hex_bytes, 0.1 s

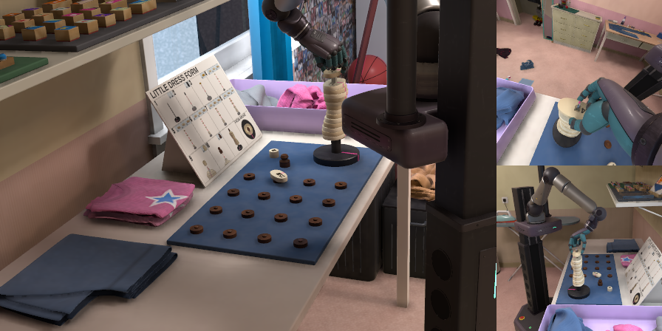R 197 508 1928, 20 91 35, 87 0 -49, 24, tips 15 19 124, 15 73 125, 7 44 68, -10 41 61, -22 40 55. Base. Camera 783, -3 37 93, 100 7 0

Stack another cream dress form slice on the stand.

7F080382A800800800E71800800800800800800800800800800800800800800800800800800
